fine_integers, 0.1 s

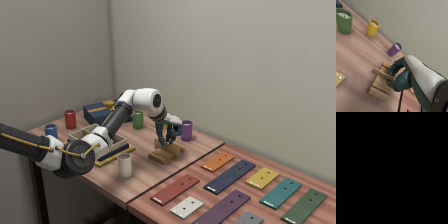R 577 -573 58, 0 0 -100, 87 -49 0, 14, tips 15 32 124, 24 61 125, 6 61 125, -10 40 66, -21 39 60. Base. Camera -662 -854 758, 89 20 -42, 22 -98 0
57721,-57330,5765,-27053,-15896,-13,1393,1506,3207,12410,2421,6091,12542,626,6109,12523,-976,3980,6582,-2089,3873,5975,0,0,0

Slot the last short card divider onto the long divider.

57754,-57324,4974,-27059,-15911,-29,469,1506,3596,12410,2364,5506,12546,626,5625,12523,-981,3979,6566,-2061,3865,5982,-2,-2,3
